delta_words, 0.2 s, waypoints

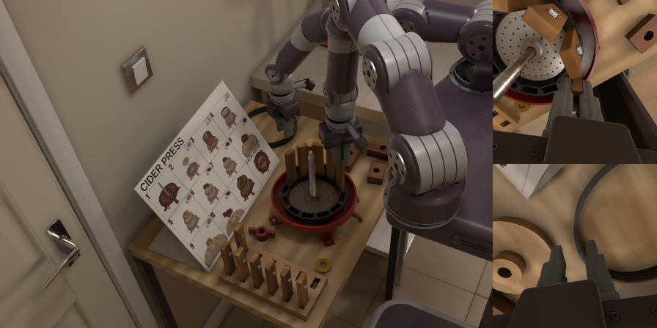R -25 1161 1244, -1 100 -1, -57 0 82, 25. L 110 1049 996, 0 100 0, 97 0 24, 11. Base. Camera 1219, -9 72 69, 99 12 0

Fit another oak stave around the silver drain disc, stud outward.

R right 0 L right 0 tipaway 0 open 17 B500500500
